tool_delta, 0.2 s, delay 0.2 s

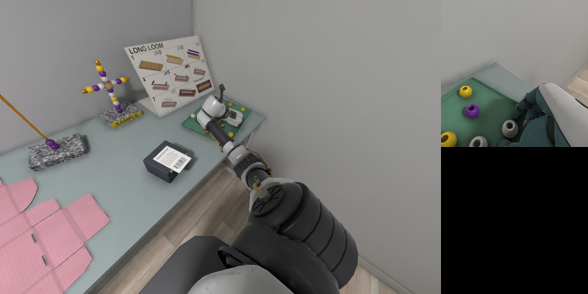R 134 513 662, 9 81 58, 99 0 -15, 22, tips 15 21 125, 15 73 125, 6 43 75, -10 41 66, -21 39 59. Base. Head -51 43. Camera 534, 9 75 66, 99 -12 0

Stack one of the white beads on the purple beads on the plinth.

R501500500500500500492t500506500i500495500m500500500r500501499l500500501 B500500500
